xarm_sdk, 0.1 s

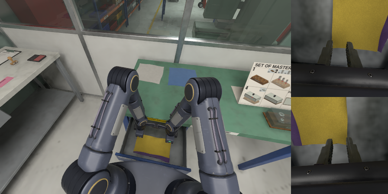R 388 -83 756, 1 0 -100, 100 -1 1, 26. L 392 103 757, 1 0 -100, -100 2 -1, 26. Base. Head 10 50. Camera 50 14 1586, 63 11 -77, 17 -98 0
right.set_servo_cartesian([388.0, -83.3, 756.3, 179.6, -0.3, 89.2])
right.set_gripper_position(202)
left.set_servo_cartesian([392.0, 103.2, 756.7, -179.6, -0.1, -91.0])
left.set_gripper_position(202)
base.move(0.0, 0.0, 0.0)
head.move(10.0, 50.0)

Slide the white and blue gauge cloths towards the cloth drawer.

right.set_servo_cartesian([385.8, -83.8, 781.7, 179.8, -0.2, 89.2])
left.set_servo_cartesian([389.7, 103.7, 782.2, -179.8, 0.0, -91.0])
base.move(0.0, -0.1, 0.0)
